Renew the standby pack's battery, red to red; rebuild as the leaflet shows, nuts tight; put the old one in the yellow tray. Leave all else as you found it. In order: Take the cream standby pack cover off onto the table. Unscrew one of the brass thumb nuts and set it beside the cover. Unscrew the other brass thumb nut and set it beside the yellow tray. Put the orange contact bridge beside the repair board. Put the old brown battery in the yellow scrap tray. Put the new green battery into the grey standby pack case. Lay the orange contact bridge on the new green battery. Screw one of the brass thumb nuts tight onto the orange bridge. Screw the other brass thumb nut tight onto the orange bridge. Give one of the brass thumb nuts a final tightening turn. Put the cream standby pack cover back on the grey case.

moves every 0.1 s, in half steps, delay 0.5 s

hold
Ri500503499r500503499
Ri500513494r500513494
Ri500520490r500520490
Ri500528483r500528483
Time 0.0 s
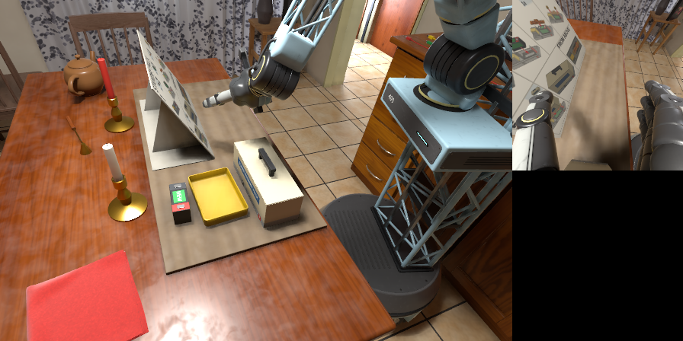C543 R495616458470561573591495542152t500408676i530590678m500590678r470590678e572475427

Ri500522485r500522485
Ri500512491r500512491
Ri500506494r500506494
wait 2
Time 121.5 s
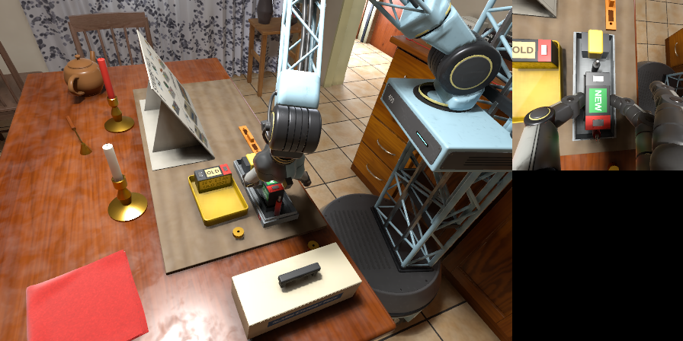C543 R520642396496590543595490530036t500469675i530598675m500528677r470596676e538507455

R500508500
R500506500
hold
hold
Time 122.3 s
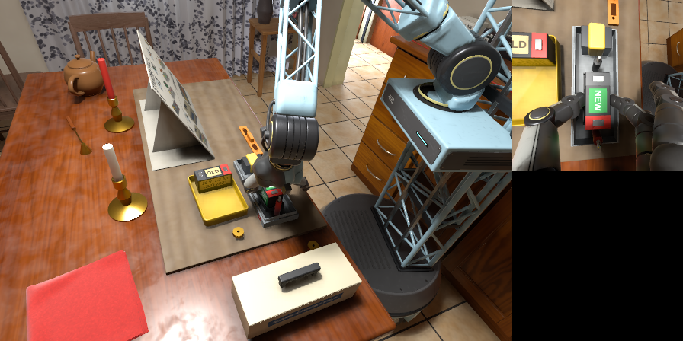C543 R520646396496590543595490531036t500469675i530598675m500528677r470596676e536511454

R500500500t500523492m500465486r500499500
Rt500507498m500489497
Rt500499500m500500501r500501500
Rm500501500r500501500
Rt500499500
Rm500500499
Rt500497500m500502500
Rt500493500i500510494m500506500r500510494
Rt500492500i500516490m500507500r500517490
Rt500495500i500516490m500505500r500522486
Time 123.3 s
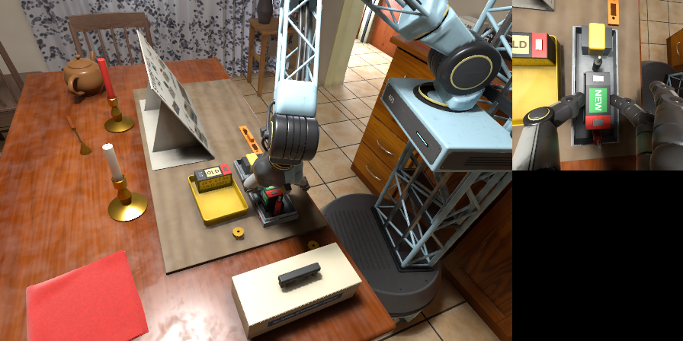C543 R520646396496590543595490531041t500467675i530598675m500531678r470596676e536511454

Rt500499500i500516489m500502500r500518488
Ri500512491r500512491
R500494500i500509493r500506494
R500476500r500503497
R500452504t500501501i500502498m500498500r500502498
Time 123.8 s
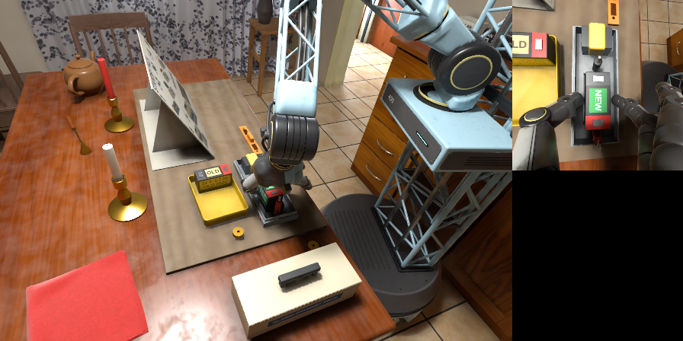C543 R520646396496590543595490531052t500461675i530609669m500536678r470608670e536511454

R498426518t500504501m500496500e536448532
R494416539498498500500t500500501m500499500e548440553
R484436576496498500500t500509498i500498502m500486497r500502498e551446577
R480468609496498500500t500502500i500501499m500499500r500503497e550458591
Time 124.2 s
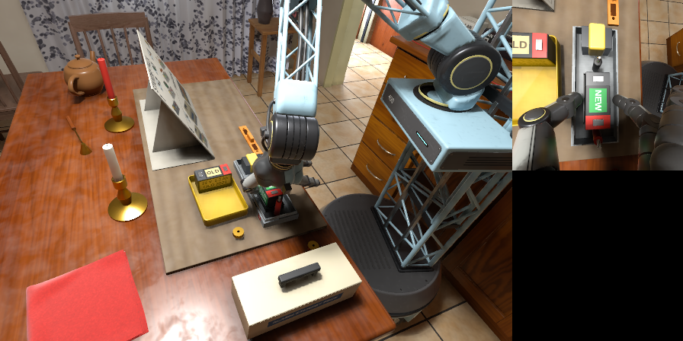C543 R520646396496590543595490531054t500460675i530623659m500537678r470622660e536511454

R474490628t500508498i500498501m500490498r500502498e547470596
R476496629498500500500t500499501i500501499m500505502r500505496e548476591
R475498625496500502500i500504497m500504501e552478587
R476500627i500505496e554480585
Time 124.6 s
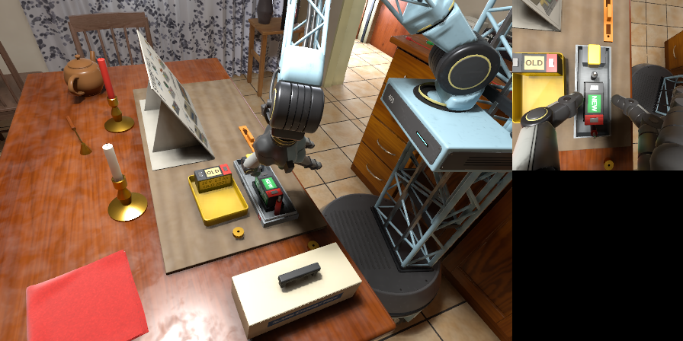C543 R519631401495591542594491532049t500462676i530624657m500535678r470622660e543501460

R476500627498498500500r500501499e553484581
R477506623498498500500t500499500e548492575
R481530603496500502500e529508563
R486554578496500502500e503526548
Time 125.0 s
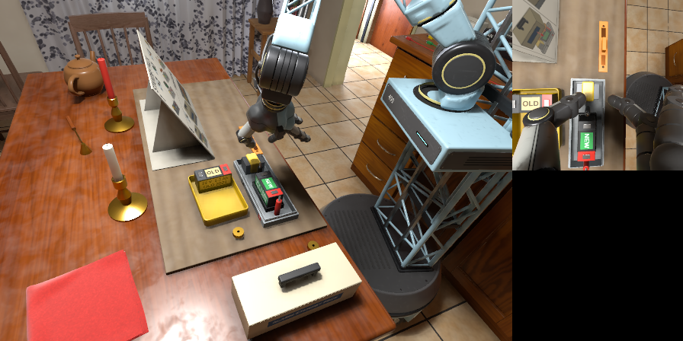C543 R514629426494592540594492533039t500467675i530621661m500529677r470622659e553494479

R492558541e485532526
R498546514
R500524498
hold
